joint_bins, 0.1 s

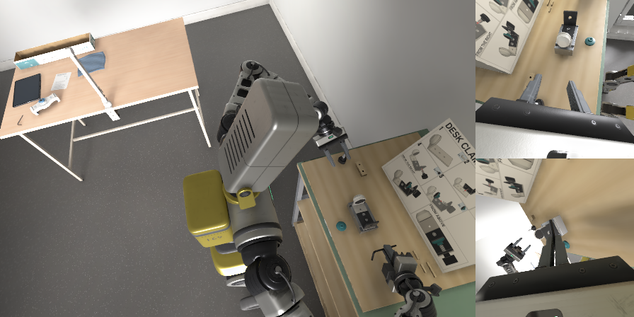R joints 62 69 -78 102 -54 48 27, 444 -194 116, 17 77 -61, -23 -57 -79, 5. L joints 70 69 -85 118 -83 38 -51, 423 152 125, 28 -66 -69, -95 -12 -28, 50. Torso joints 458. Base. Camera 42 -331 1106, 0 52 -86, 97 -20 -11

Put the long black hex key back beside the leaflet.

133 119 128 116 119 139 95 0 117 137 128 122 144 111 129 117 128 128 128 128
